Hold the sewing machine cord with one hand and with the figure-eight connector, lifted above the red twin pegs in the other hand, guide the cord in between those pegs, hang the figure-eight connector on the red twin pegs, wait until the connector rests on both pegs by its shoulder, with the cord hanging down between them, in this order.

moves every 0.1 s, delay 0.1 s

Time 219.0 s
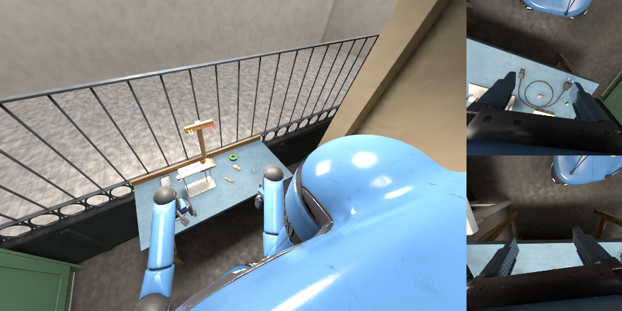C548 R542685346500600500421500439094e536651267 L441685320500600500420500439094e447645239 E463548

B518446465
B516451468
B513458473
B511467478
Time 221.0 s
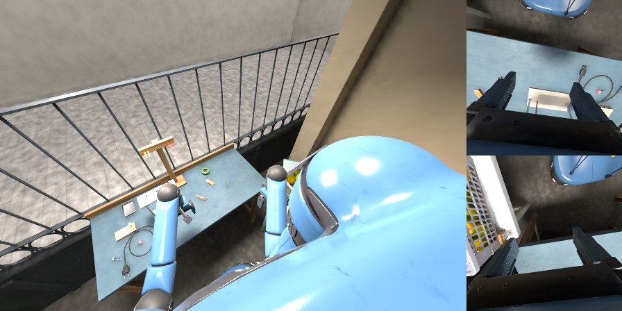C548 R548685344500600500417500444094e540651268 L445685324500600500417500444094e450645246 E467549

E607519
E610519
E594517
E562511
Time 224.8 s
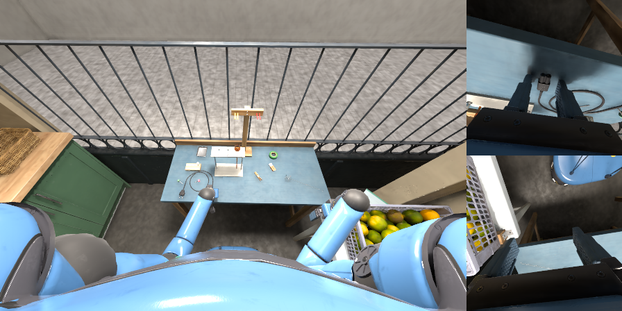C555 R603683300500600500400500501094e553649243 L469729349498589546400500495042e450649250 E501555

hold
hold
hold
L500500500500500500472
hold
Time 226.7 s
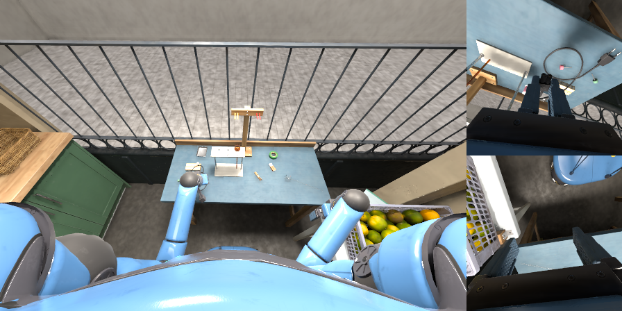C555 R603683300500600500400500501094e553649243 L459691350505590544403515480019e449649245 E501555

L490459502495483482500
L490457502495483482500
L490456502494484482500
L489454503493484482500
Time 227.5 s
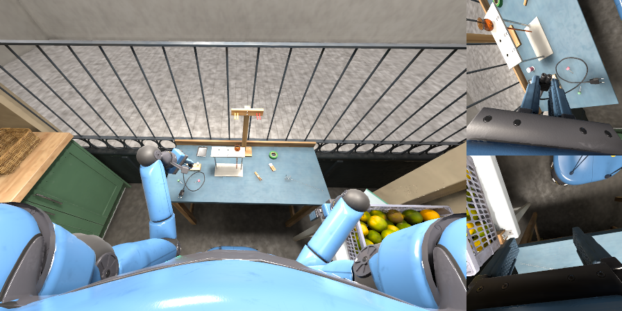C555 R603683300500600500400500501094e553649243 L450652352535585540446553435019e446648263 E501555

L488456504502486480500
L489456504502487480500
L489455504501488479500
L489457503499490478500
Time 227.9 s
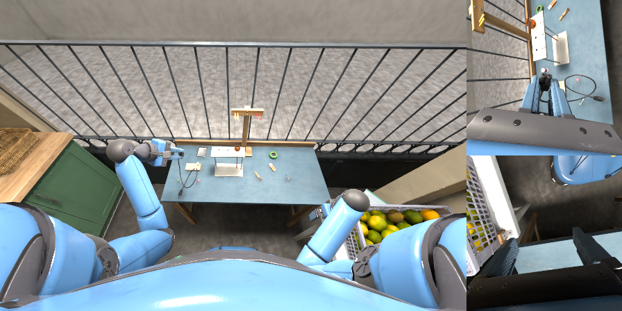C554 R603683300500600500400500501094e553649243 L445632353550571551479566428019e440646270 E501555

L490460503498493479500
L491466502498495482500
L492472501497497485500
L495479501497498489500
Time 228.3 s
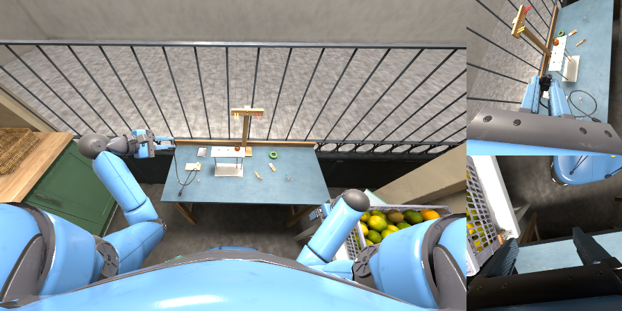C555 R603683300500600500400500501094e553649243 L441615354563555555507566425019e432643277 E501555

L497486501498499493500
L498492500499500496500
hold
hold
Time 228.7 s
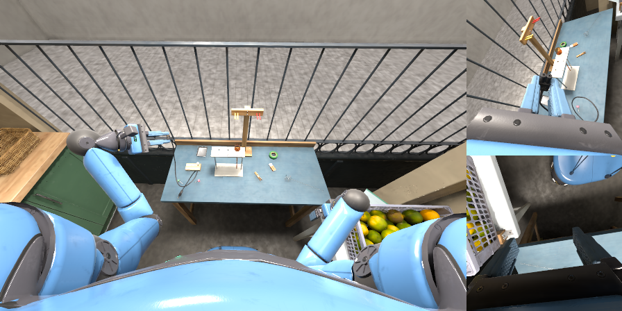C555 R603683300500600500400500501094e553649243 L439610354568550554514563423019e428641280 E501555

hold
hold
L501500500
hold
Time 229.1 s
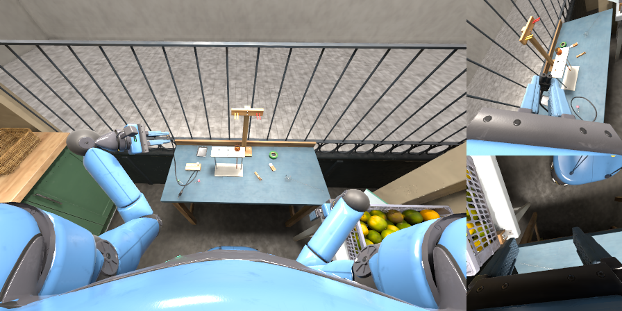C555 R603683300500600500400500501094e553649243 L439610354568550554514563423019e428641280 E501555

hold
hold
hold
hold
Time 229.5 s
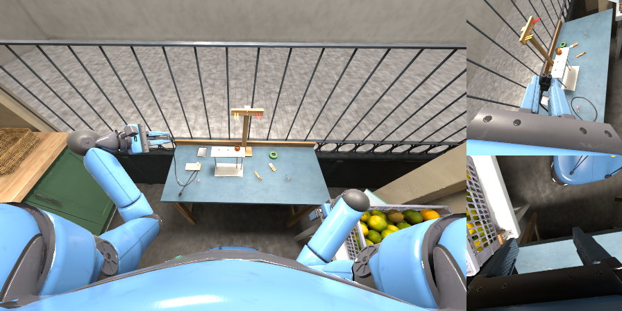C555 R603683300500600500400500501094e553649243 L439610354568550554514563423019e428641280 E501555

hold
R497496504501497498500 L506494499500500499500
R494493509502493495500 L512488497499500497500
R491490514503488492500 L519483496497501495500
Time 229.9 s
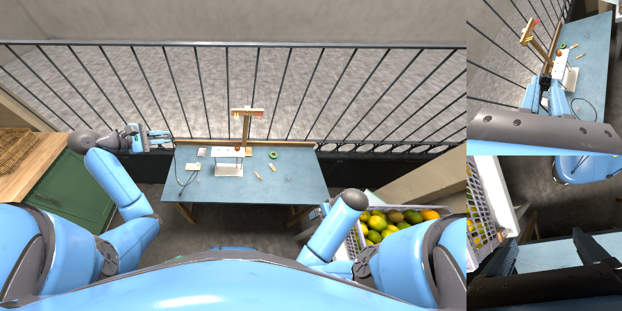C555 R602682301502600501400503498094e553649242 L441608354568550554515562423019e428641280 E501555

R489486519504484489500 L527479495496502494500
R487484522504482487500 L536478495495502494500
R486484523503481486500 L542479496495502494500
R486484524503480486500 L545481497494503495500
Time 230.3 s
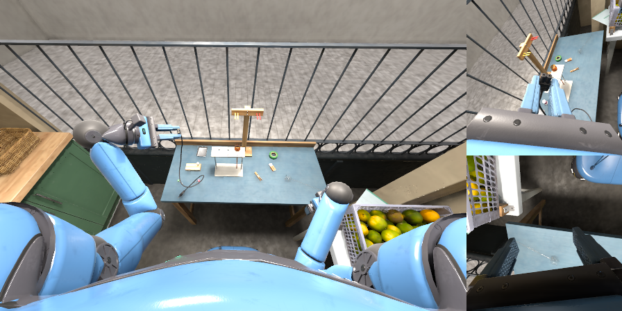C555 R597676310519598509406521474094e553649239 L455599352573547549518555419019e430639285 E501555

R486485524503480487500 L546483497494503495500
R486485523503480486500 L547485498494502495500
R485485523503480486500 L547488500494502495500
R485485523503480486500 L547491501495502496500
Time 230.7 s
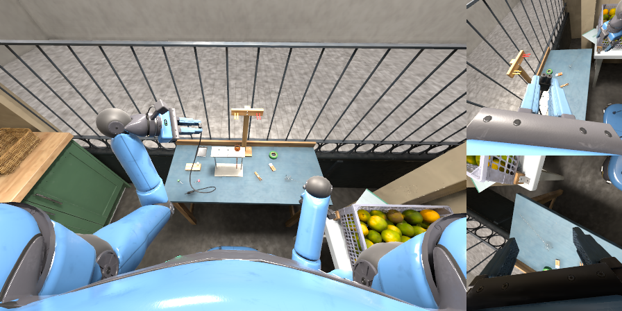C555 R590669320536591522425542448094e555649237 L476592352579546541519546413019e437637292 E501555

R486486523502480485500 L547493502495501496500
R485486523502481485500 L548495504494501496500
R485486523502481485500 L548497506494502496500
R485487523501481485500 L547500508494502497500
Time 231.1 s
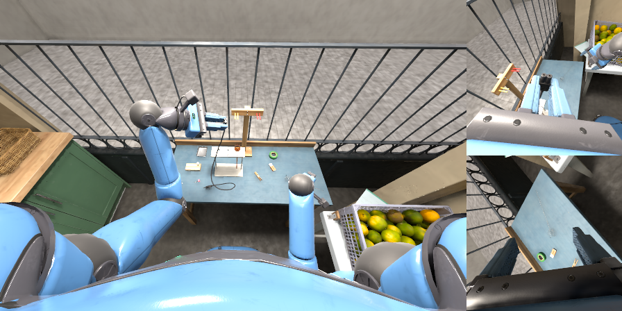C555 R583662331547580537456558431094e557649236 L497589354582545535519536409019e448635297 E501555

R485488523501481484500 L546503510493502497500
R485487523502481484500 L545506513493502497500
R484488523502481484500 L543510516493501497500
R484488522502482484500 L539514520493501498500
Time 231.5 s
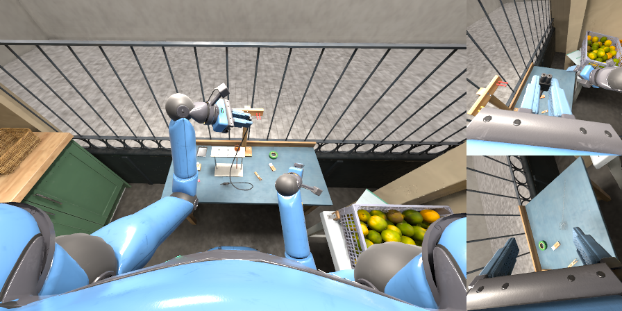C555 R576657341552567553493566425094e559649237 L518591359585544528517525405019e458633300 E501555

R484488522502482483500 L535518525492502498500
R484489523502482483500 L530522529492502498500
R483489523502483483500 L523525532493501499500
R483490522502483483500 L514528535493501500500
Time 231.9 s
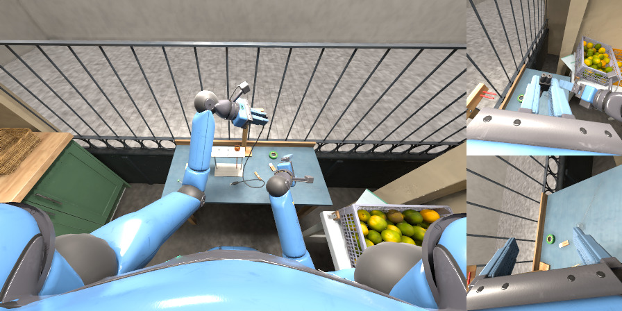C554 R569652351551551569531564430094e559649238 L533600370587545519515513402019e465629303 E501555

R483490521503483483500 L507529537493501500500
R483490521503483482500 L501530538494501500500
R482491521503483482500 L496530537495501500500
R482492521504484482500 L492526533497500500500
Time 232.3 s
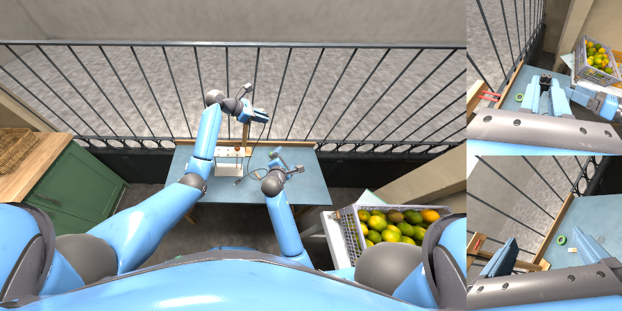C555 R561647361543535583564553445094e560649239 L537613386588547512512502401019e466623310 E501555

R482492521504484481500 L490522529
R482492520504484481500 L491517521
R482493519505484482500 L493511514500500500500
R482493519506484482500 L496506507
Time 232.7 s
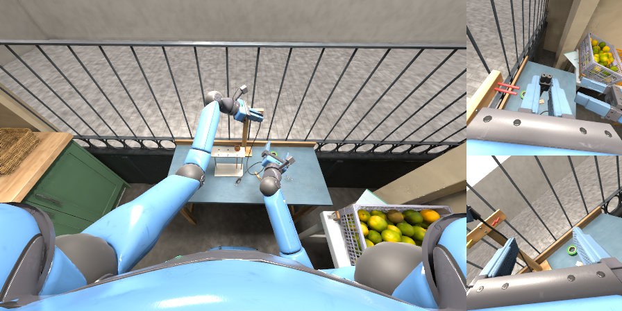C555 R553644370528519594588533467094e559649240 L533622397588547511512500401019e465617315 E501555

R482493519506485482500
R483495518506486483500
R484496516506488485500
R488497512505491489500
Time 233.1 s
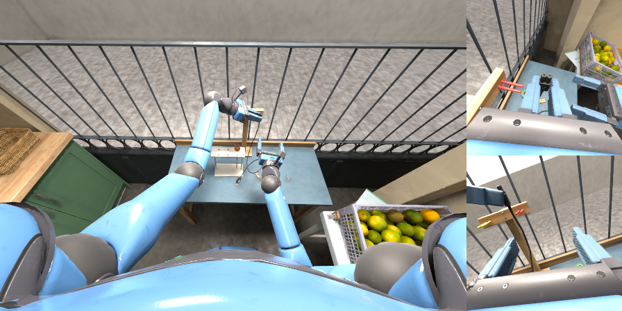C555 R545642379510505599599510490094e558649243 L533623398588547511512500401019e464616317 E501555

R492498508503493492500
hold
R499500500
hold
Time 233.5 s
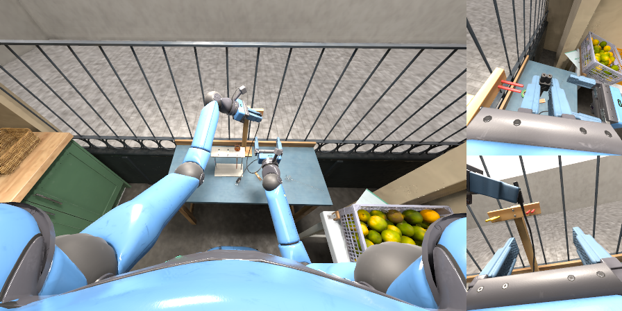C555 R542641382502500600600500498094e557649245 L533623398588547511512500401019e464616316 E501555

L500499500
hold
hold
hold
R495501505499500500500 L500499500
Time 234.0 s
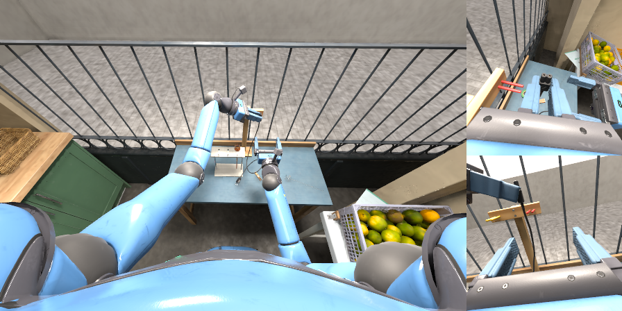C555 R542641382502500600600500498094e557649245 L533623398588547511512500401019e464616317 E501555

R488503512497500499500 L501499500
R484505521493500499500 L501499501
R483507529491500500491 L501499501
R488506534490500500500
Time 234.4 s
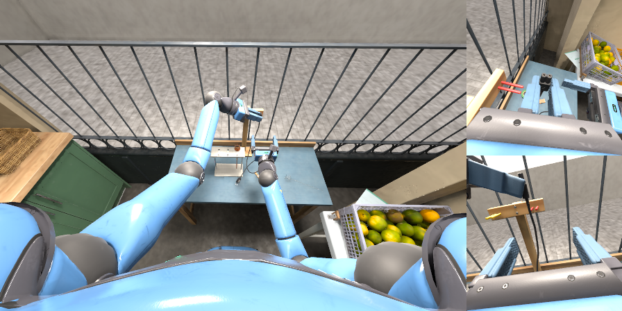C554 R537643387502506600600499498094e556649252 L533622399588547511512500401019e464616317 E501555

R494504534490500500476
R498502527493500500500
R500501517495500500500
R500499507 L500499499
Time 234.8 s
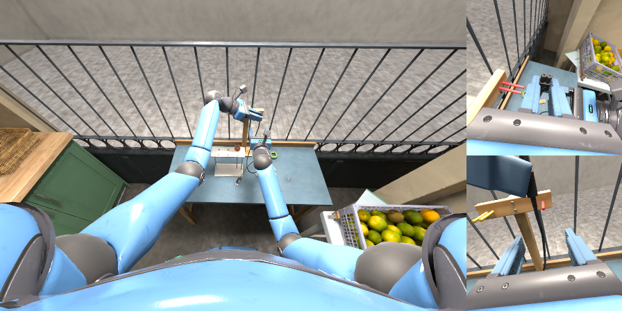C555 R534645401502519598600499498070e552647267 L533622399588547511512500401019e465616317 E501555

R500499501
hold
R500499500500500500460
R500499500500500500460
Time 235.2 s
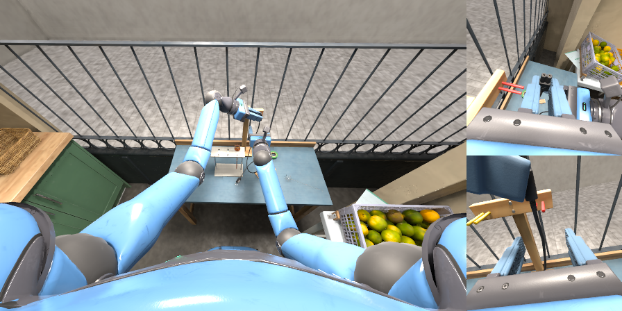C554 R534645404502521598600499498070e551646270 L533622399588547511512500401019e465615317 E501555

R500499500500500500460
hold
R500500499500500500460
R500500499500500500460
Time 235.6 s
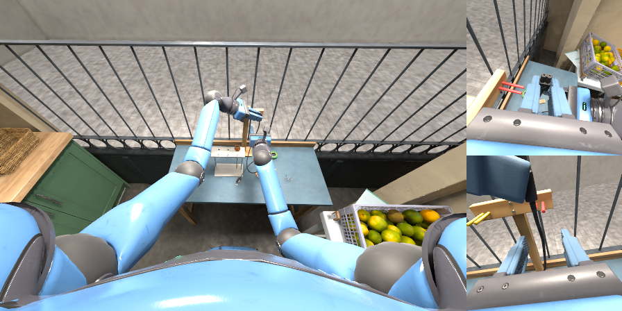C555 R534645404502521598600499498050e551646270 L533622399588547511512500401019e465615317 E501555

R500499499500500500464
R500499500
hold
hold
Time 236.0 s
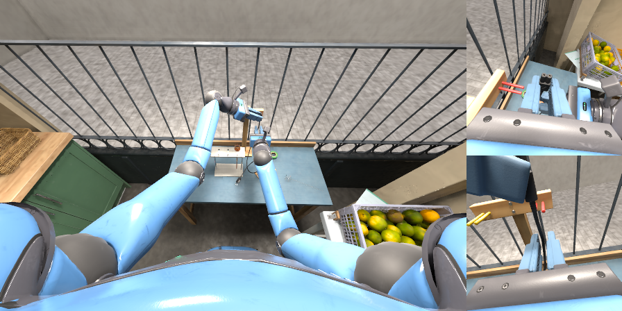C555 R534645404502521598600499498007e551646270 L533622399588547511512500401019e465615317 E501555

hold
hold
hold
hold
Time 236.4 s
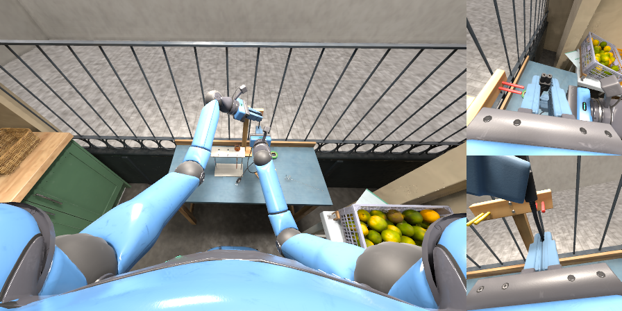C555 R534645404502521598600499498004e551646270 L533622399588547511512500401019e465615317 E501555

L500499499
hold
hold
hold
hold
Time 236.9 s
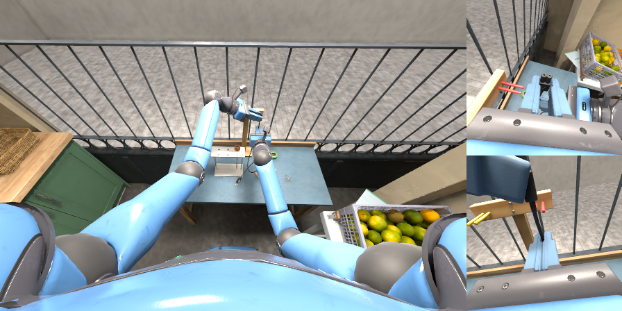C555 R534645404502521598600499498004e551646270 L533622399588547511512500401019e465616317 E501555

R500500507 L500499507
R500500515 L500499515
R501500520 L500499520
R501500520 L500500521
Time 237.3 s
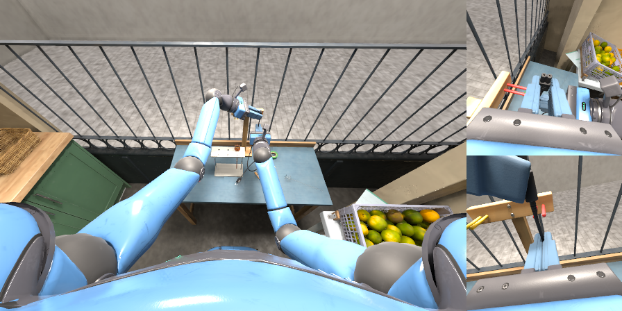C554 R534645408502521598600499498004e551645273 L533622403588547510512500401019e465612320 E501555

R500500517 L500500518
R500499514 L500499514
R501499512 L500499512
R501500511 L500500511
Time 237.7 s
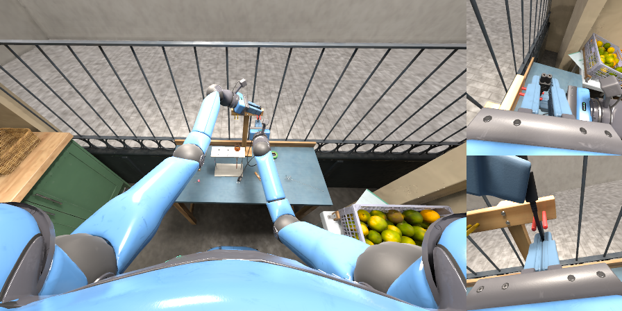C555 R534645416502521598600499498004e550643280 L533622410588546510512500401019e465603326 E501555

R500503508 L500504509
R500507505 L500508506
R500505502
hold
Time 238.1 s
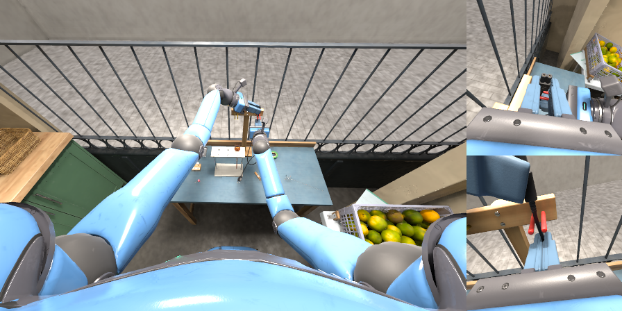C555 R534647419502521598600499498004e549641284 L533625414588547510512500401019e466595329 E501555

L500499499
R499499499
hold
hold
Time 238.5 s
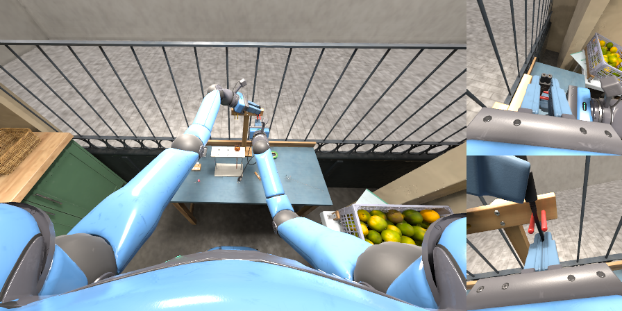C554 R534647419502521598600499498004e549641284 L533625414588547511512500401019e466595330 E501555

hold
hold
L500500499
R500501500 L501502499
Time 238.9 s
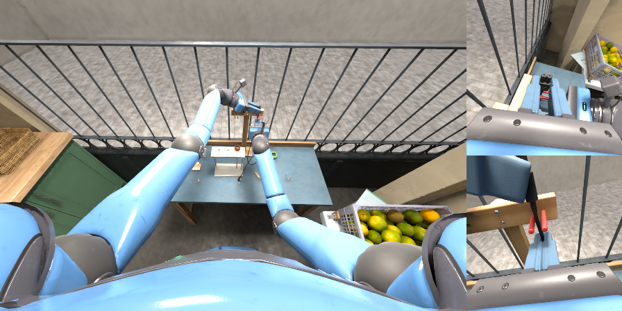C555 R534647419502521598600499498004e549641284 L533625414588547511512500401019e466595329 E501555

R500503500 L502504499
R501504500 L501504500
R501505500 L500505500
R500505499 L500505500
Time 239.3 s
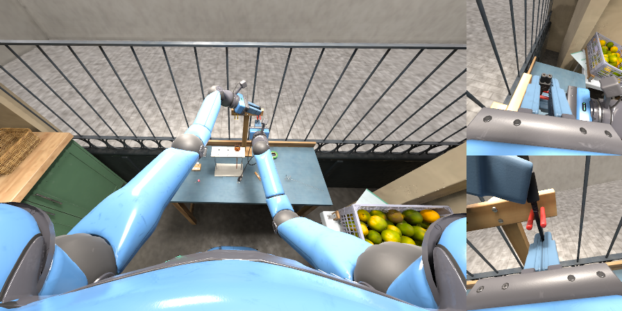C555 R534649419502521598600499498004e549641284 L534626414588547511512500401019e466595330 E501555

R499505499 L500505500
R499505499 L500505500
R500505500 L500505499
R500505500 L500505499
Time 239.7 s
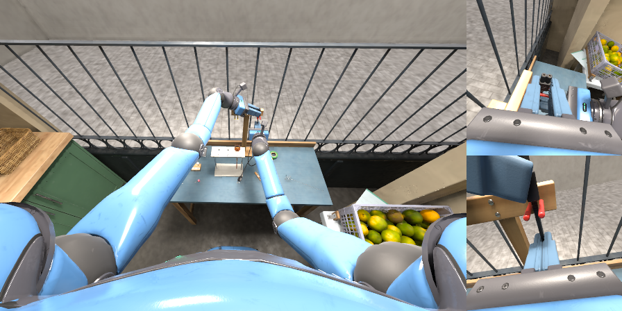C555 R534651419502521598600499498004e549641284 L534629414588547511512500401019e466594330 E501555

R500504500 L500505500
R500502499
hold
L500500499
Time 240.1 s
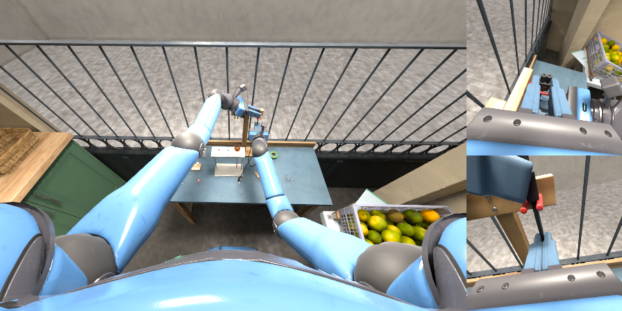C555 R534653419502521598600499498004e549641283 L534630414588547511512500401019e466594330 E501555

hold
hold
R500500500500500500540
R500500500500500500540 L500501499
R500499500500500500540 L500502499
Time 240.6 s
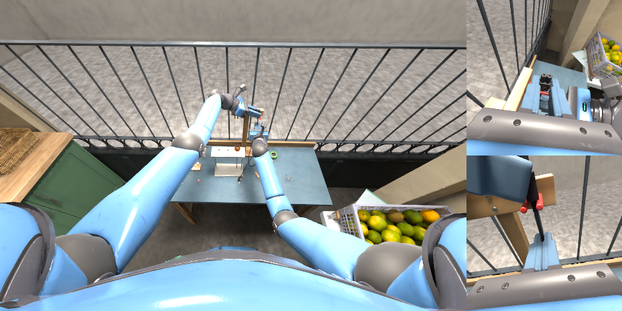C555 R534653419502521598600499498004e549641284 L534630414588547511512500401019e466594330 E501555

R500499500500500500540
R500500500500500500540 L500502500500500501515
R500500500500500500540 L500502500500500501503
R500500499500500500540
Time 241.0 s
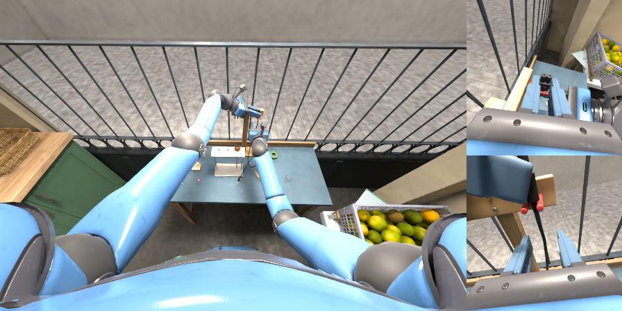C554 R534653419502521598600499498044e549641284 L534631414588546511512501401019e466594330 E501555

R500499492500500500540
R499497484500500500531 L500500500500500500492
R499495476
R500493472501500500500 L500499499500500501506
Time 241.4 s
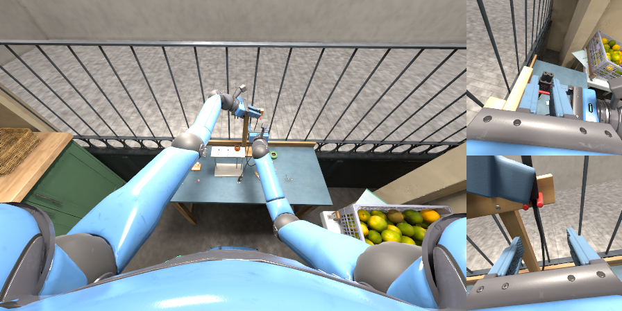C555 R534652415502521598600499498083e550643280 L534631414588547511512500401022e466594330 E501555

R500492471503500500500
R499490472506500500500 L500499499500500500505
R498489473507500500500
R499487473508500500500 L499500500500500500503
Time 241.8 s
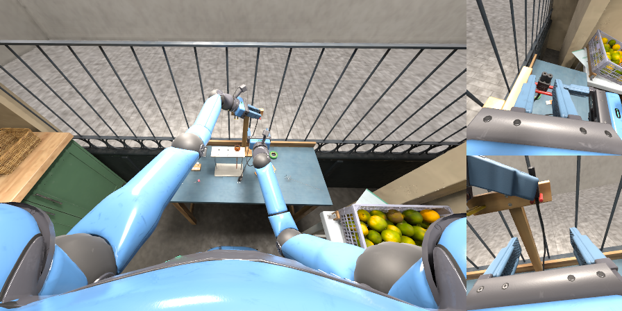C555 R534649403502517599600499498085e552647268 L534631414588547511512500401031e466594330 E501555

R500486473508500500500
R499485475508500500500
R499487479507500500500
R499489485506500500500 L499499500
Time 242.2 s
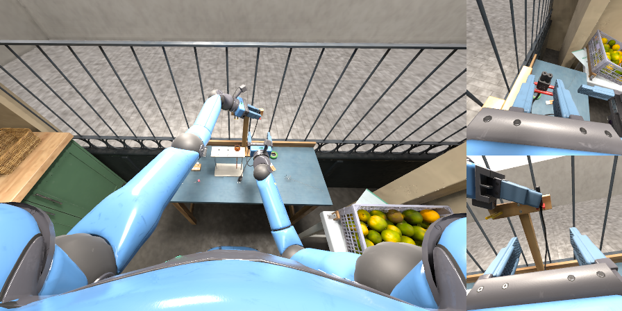C555 R533643391502505600600500498085e554649256 L534631414588547511512500401034e466594330 E501555

R499494492 L496497499
R500498498 L491495497500500500506
L484492495
L479489492
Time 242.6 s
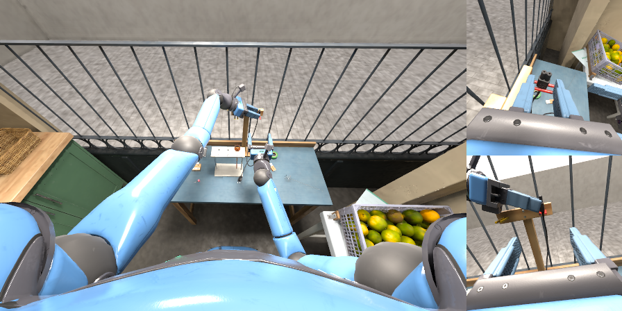C555 R533640387502500600600500498085e555649252 L532630414587547511512500401034e465598329 E501555

L476487488
L475486484500500500520
L479488482
L484492483
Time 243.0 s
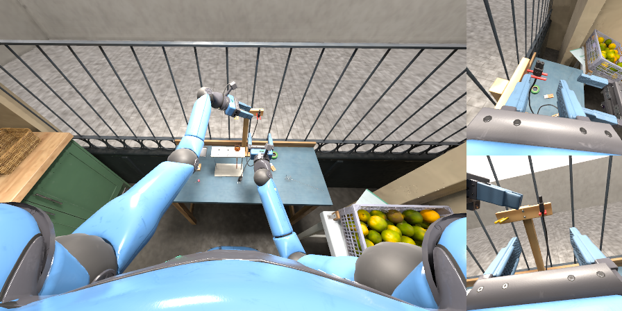C555 R533640387502500600600500498085e555649252 L521624408587547511513500401054e459608323 E501555

L490495487
L494497491
L498498495
L500499498
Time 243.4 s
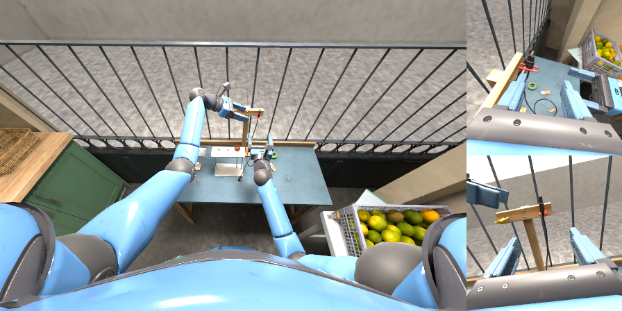C554 R533640387502500600600500498085e555649252 L516622403587547511513500401060e457615319 E501555

hold
hold
hold
hold
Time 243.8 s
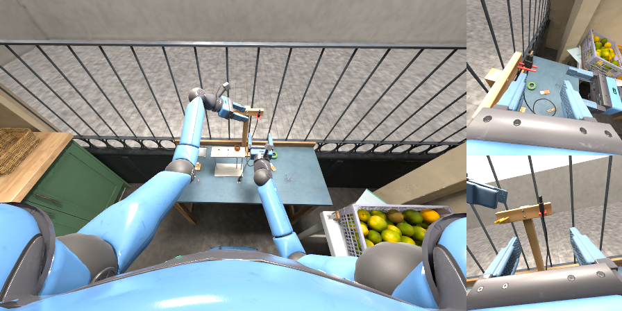C555 R533640387502500600600500498085e555649252 L516622402587547511512500401060e457615319 E501555

hold
hold
hold
hold
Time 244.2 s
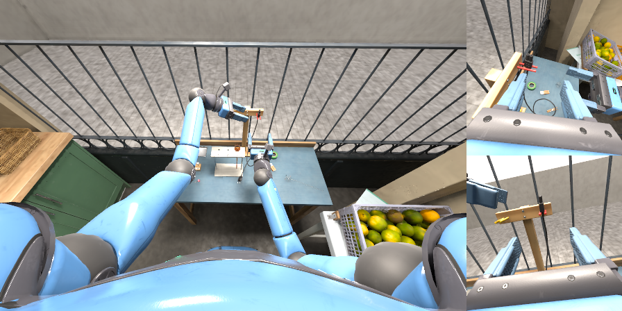C555 R533640387502500600600500498085e555649252 L516622402587547511512500401060e457615319 E501555

hold
hold
hold
hold
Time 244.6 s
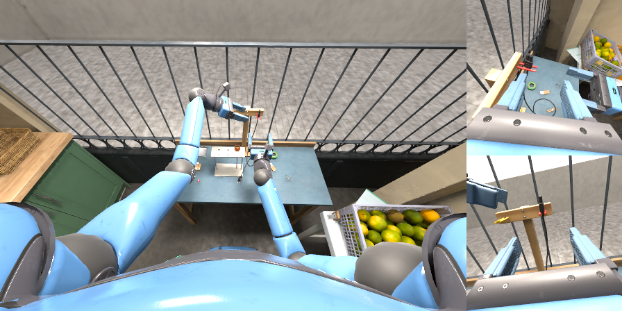C555 R533640387502500600600500498085e555649252 L516622402587547511512500401060e457615319 E501555

hold
hold
hold
hold
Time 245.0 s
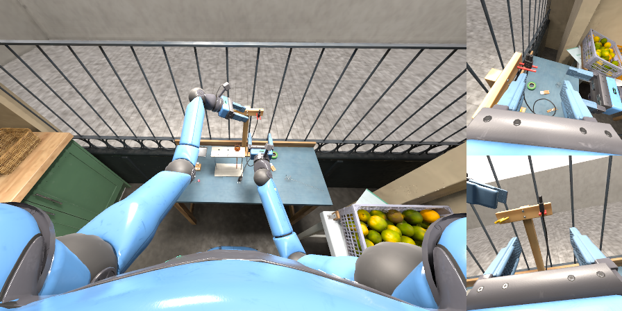C555 R533640387502500600600500498085e555649252 L516622402587547511512500401060e457615319 E501555

done
